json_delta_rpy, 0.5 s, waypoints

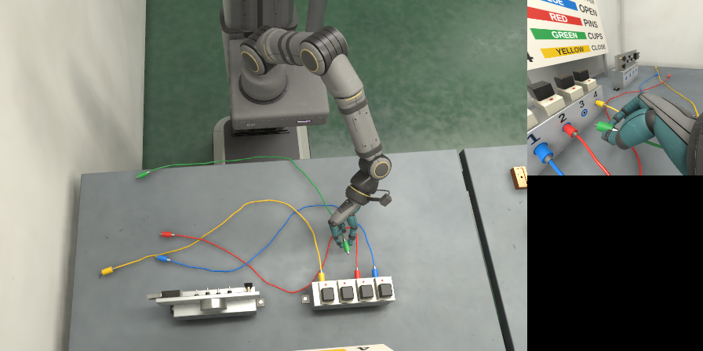R 567 175 72, 73 13 -67, 18 -98 -1, 4, tips 14 28 104, 13 50 105, 5 38 53. Base. Camera 853 -57 1282, -37 3 -93, 7 100 0

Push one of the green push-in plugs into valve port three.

{"arm": {"position": {"x": 54.3, "y": -22.8, "z": -24.7}, "rotation": {"roll": -0.5, "pitch": 0.3, "yaw": -7.5}, "grip": 0.00, "thumb": {"thumb_x": 1.9, "thumb_y": 16.9, "thumb_z": -6.1}, "index": {"index_x": 3.1, "index_y": -16.7, "index_z": -6.9}, "middle": {"middle_x": 0.0, "middle_y": 0.0, "middle_z": -0.1}}}
